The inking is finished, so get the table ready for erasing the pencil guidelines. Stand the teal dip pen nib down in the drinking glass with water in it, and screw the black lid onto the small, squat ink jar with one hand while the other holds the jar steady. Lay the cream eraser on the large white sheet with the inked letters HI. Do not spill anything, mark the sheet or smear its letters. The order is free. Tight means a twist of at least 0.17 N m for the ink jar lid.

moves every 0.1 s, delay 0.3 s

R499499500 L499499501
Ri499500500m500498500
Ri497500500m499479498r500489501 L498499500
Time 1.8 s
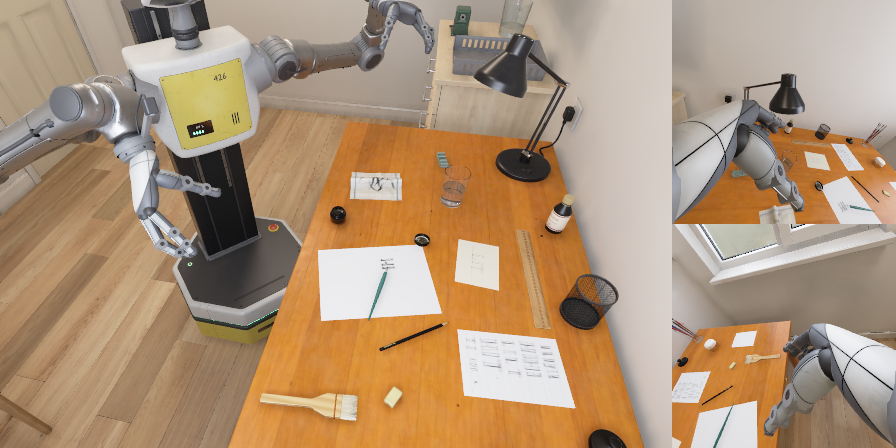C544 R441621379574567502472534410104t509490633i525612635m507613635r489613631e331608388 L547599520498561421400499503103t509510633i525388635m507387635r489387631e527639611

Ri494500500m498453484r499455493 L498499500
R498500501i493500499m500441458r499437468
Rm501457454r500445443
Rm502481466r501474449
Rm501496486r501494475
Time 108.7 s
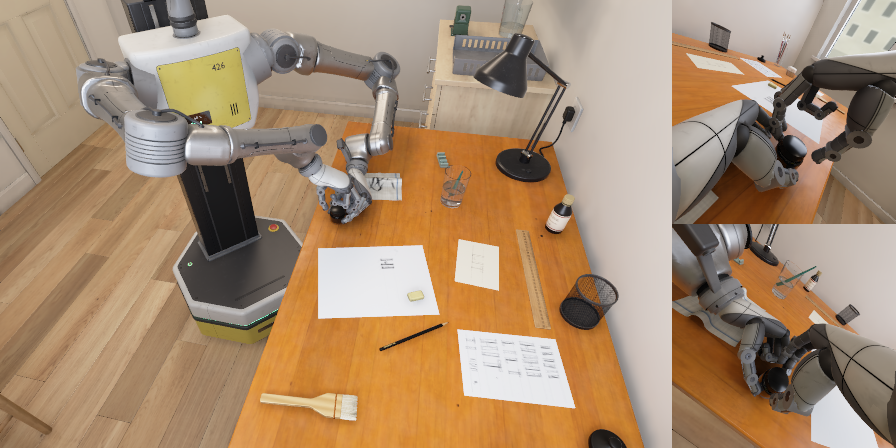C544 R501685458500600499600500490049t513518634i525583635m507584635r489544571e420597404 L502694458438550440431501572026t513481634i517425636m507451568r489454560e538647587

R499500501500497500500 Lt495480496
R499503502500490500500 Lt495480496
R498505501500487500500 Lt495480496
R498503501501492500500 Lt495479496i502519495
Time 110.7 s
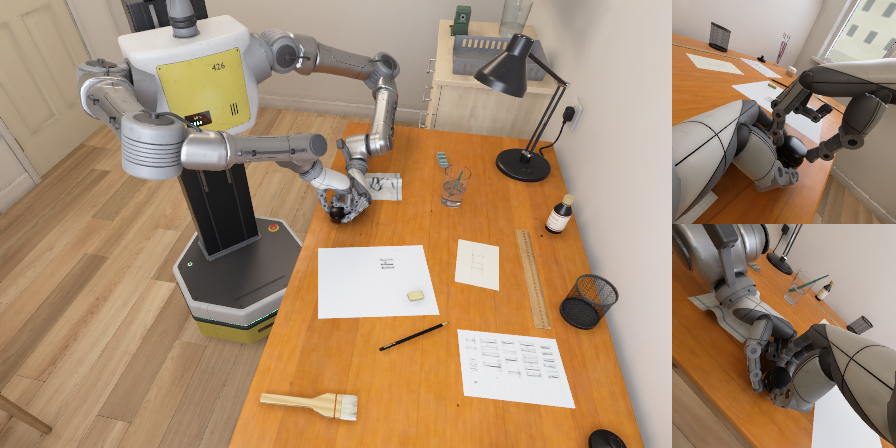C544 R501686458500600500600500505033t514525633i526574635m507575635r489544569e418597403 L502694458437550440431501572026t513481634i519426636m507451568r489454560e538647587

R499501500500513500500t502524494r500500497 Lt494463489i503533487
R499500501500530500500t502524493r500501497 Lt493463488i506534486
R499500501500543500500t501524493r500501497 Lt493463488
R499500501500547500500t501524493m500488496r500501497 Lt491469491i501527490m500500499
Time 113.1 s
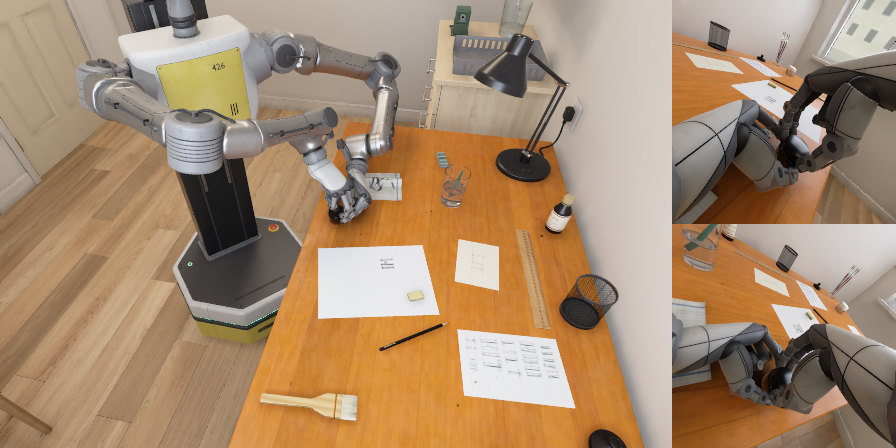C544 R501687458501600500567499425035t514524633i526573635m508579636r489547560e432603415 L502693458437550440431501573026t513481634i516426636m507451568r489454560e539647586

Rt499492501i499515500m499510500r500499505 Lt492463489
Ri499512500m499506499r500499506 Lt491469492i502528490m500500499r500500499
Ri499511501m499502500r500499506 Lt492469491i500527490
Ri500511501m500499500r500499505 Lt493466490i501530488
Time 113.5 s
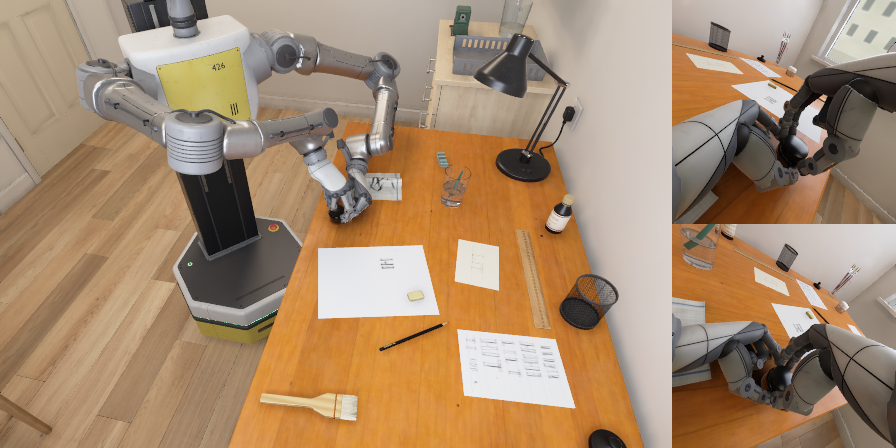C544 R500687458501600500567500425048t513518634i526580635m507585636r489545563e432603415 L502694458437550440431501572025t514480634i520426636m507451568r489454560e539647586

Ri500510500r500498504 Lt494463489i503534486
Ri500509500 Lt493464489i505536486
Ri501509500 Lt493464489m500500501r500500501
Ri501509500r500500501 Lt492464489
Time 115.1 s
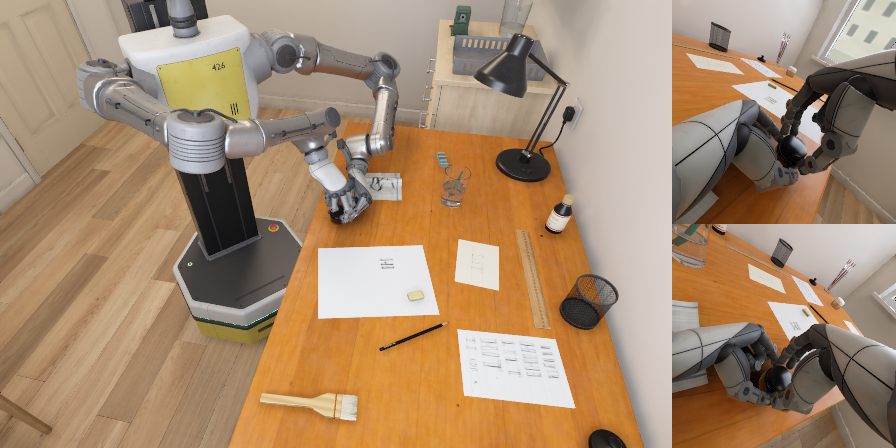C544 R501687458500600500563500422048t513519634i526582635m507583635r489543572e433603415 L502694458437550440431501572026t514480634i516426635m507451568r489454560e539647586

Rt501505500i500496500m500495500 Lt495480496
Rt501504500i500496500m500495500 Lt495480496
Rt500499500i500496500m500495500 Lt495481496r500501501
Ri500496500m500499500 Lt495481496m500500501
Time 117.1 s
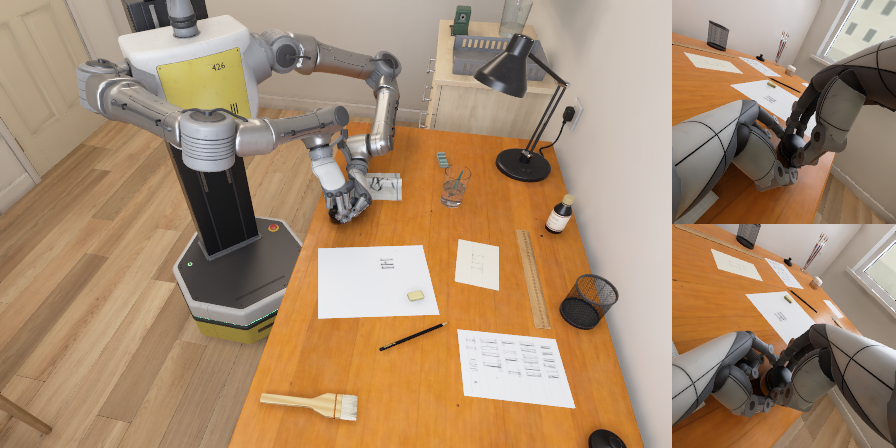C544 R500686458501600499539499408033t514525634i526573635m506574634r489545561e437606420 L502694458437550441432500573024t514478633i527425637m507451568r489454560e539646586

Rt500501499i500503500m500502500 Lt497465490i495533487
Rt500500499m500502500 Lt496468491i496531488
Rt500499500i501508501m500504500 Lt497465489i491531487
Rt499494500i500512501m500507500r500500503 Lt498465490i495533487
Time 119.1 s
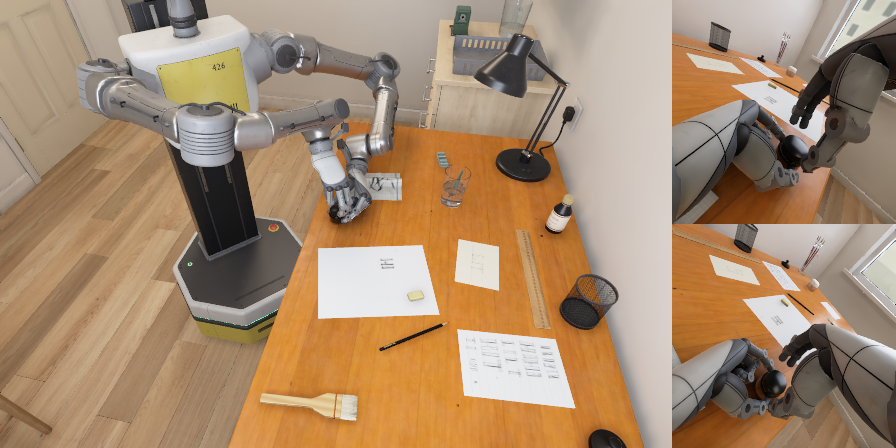C544 R500678458500600500539499408060t512512634i526588635m507588635r489543571e436600420 L502694458437550440431501572029t513483634i520424636m507451567r489454560e539647586

R489458491 Lt499505500i499490500m500501505r500502504
R491463492 Lt499507499i497486499m500503508r500501506
R493473495 Lt499506500i496488500m500501509r500501506
R496483497 L502498503t500499500i497498500m500501508r501501506
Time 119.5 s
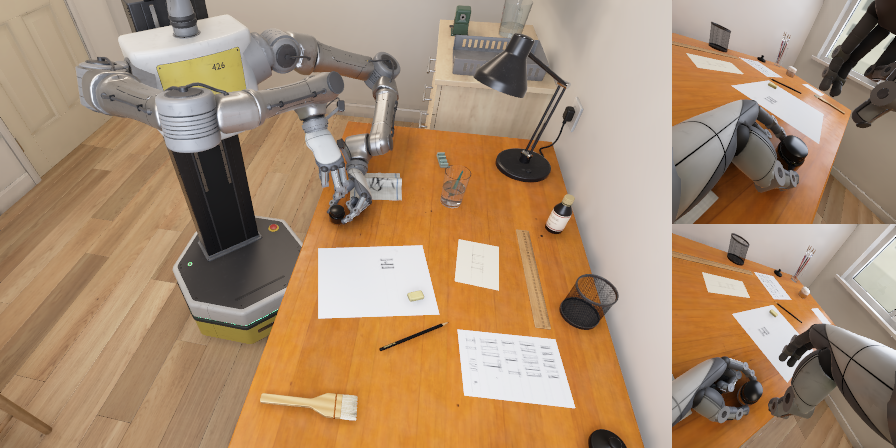C544 R497660454501600500539499408060t512512634i526588635m507588635r489543571e431589415 L502694458437550440431501572033t513485634i521420636m507451568r489454561e538647586

R498492499 L507494508t500499500i498499500r501501505
L512489513t499502500i499497500m500500503
L515485516
L517480518
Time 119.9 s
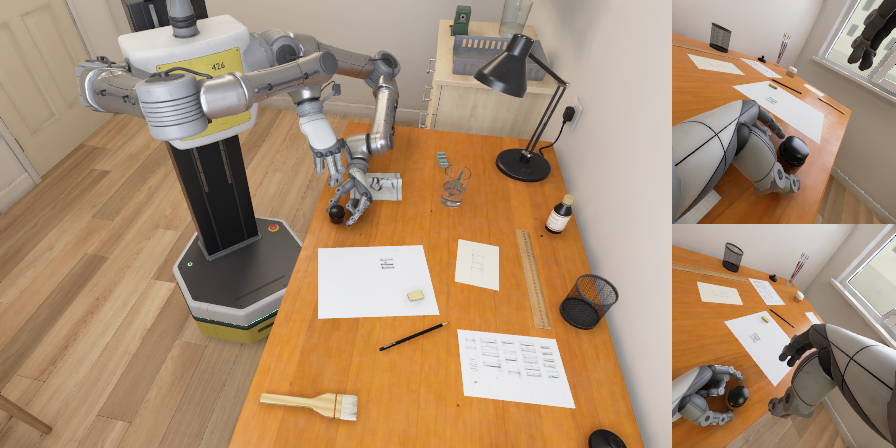C544 R495652453500600500539500408060t512512634i526588635m507588635r489543571e428584414 L504693460438550440431501572040t512488634i517411636m507453578r489456569e539644588

L518473519t500501500m500500501
L518467519r500501501
L518464519
L516466518
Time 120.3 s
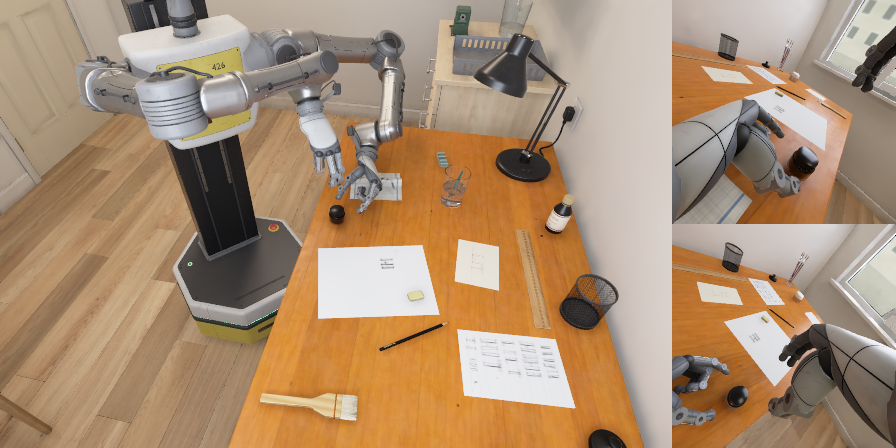C544 R495652453500600500539500408060t512512634i526588635m507588635r489543571e428584414 L512684467438550440431501572046t512492634i516407636m507453580r490456571e542625592

L511474514
L506484509
L501493504
hold
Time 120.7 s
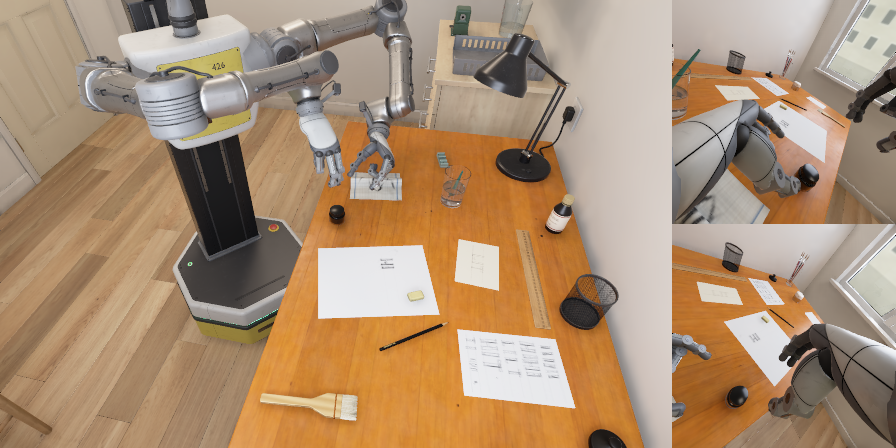C544 R495652453500600500539500408060t512512634i526588635m507588635r489543571e428584414 L520670474438550440431501572046t512492634i516407636m507453580r490457572e541599593

hold
L498499501
hold
hold
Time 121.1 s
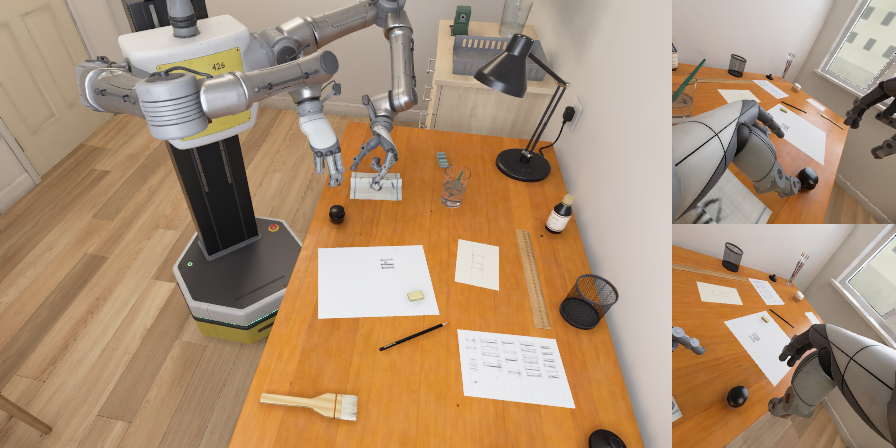C544 R495652453500600500539500408060t512512634i526588635m507588635r489543571e428584414 L520669475438550440431501572046t512492634i516407636m507453580r490457572e540596593

hold
L498499502
hold
hold
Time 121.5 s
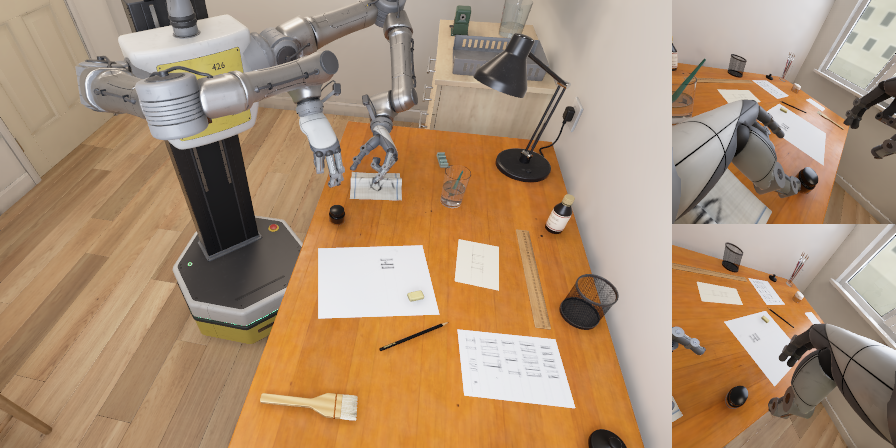C544 R495652453500600500539500408060t512512634i526588635m507588635r489543571e428584414 L520669475437550440431501572046t512492634i516407636m507453580r490457572e540596593

hold
hold
hold
hold
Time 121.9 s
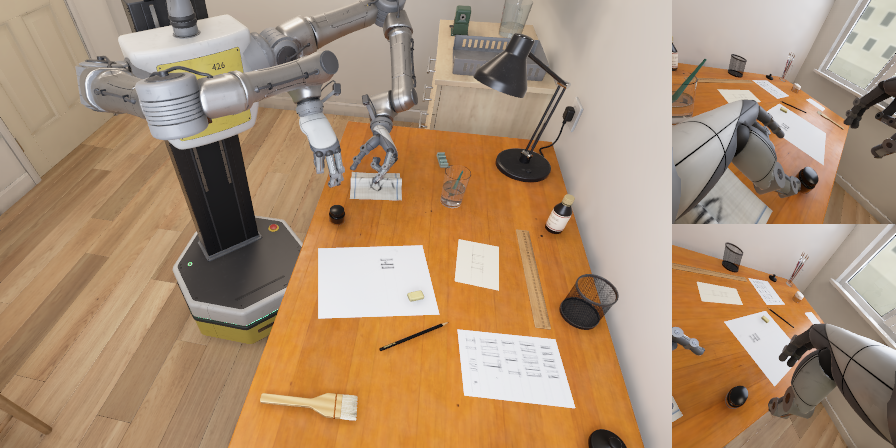C544 R495652453500600500539500408060t512512634i526588635m507588635r489543571e428584414 L520669475438550440431501572046t512492634i516407636m507453580r490457572e540596593

hold
hold
hold
hold
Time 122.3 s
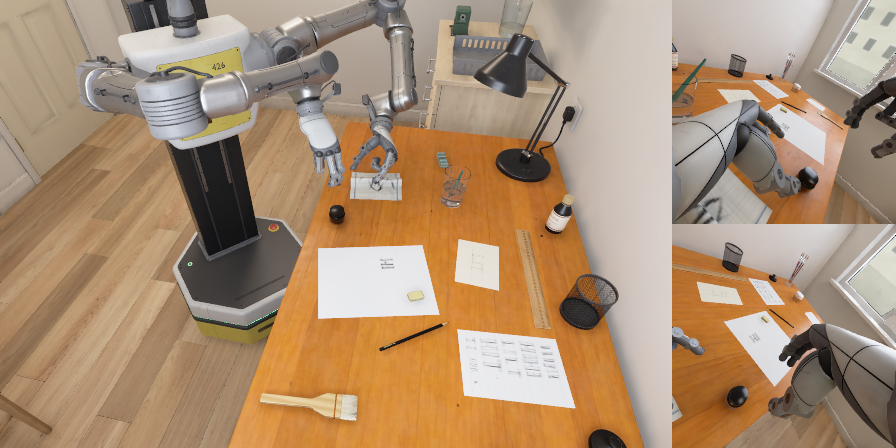C544 R495652453500600500539500408060t512512634i526588635m507588635r489543571e428584414 L520669475437550440431501572046t512492634i516407636m507453580r490457572e540596593

hold
hold
hold
hold
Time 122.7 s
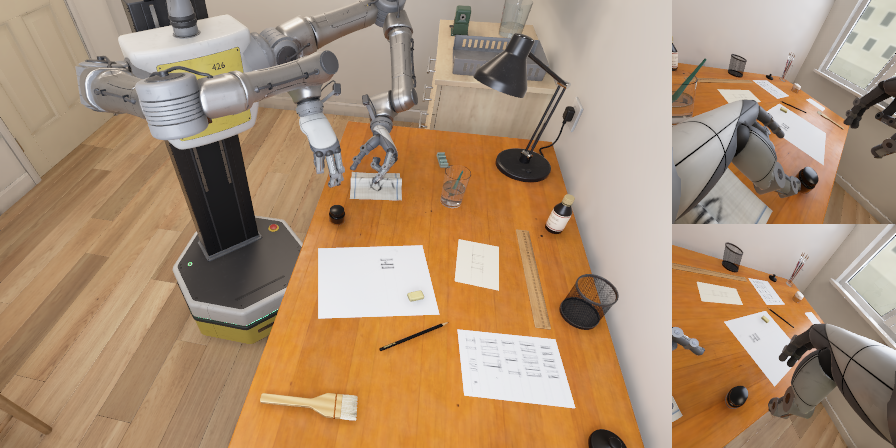C544 R495652453500600500539500408060t512512634i526588635m507588635r489543571e428584414 L520669475437550440431501572046t512492634i516407636m507453580r490457572e540596593

hold
hold
hold
hold
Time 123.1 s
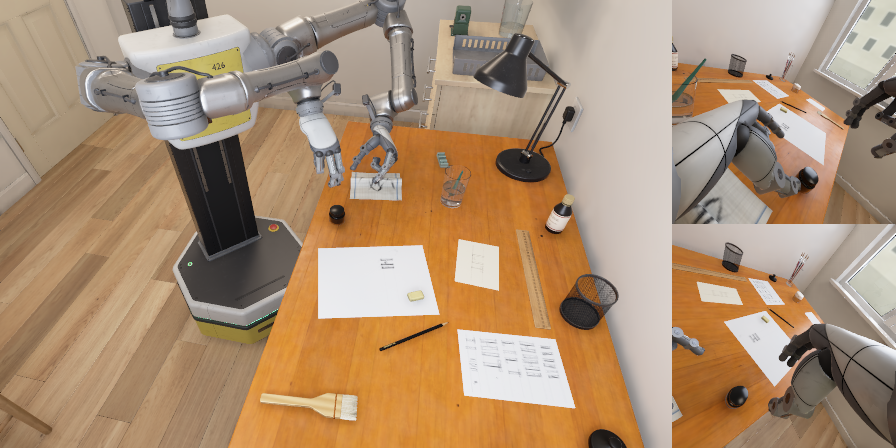C544 R495652453500600500539500408060t512512634i526588635m507588635r489543571e428584414 L520669475437550440431501572046t512492634i516407636m507453580r490457572e540596593

done
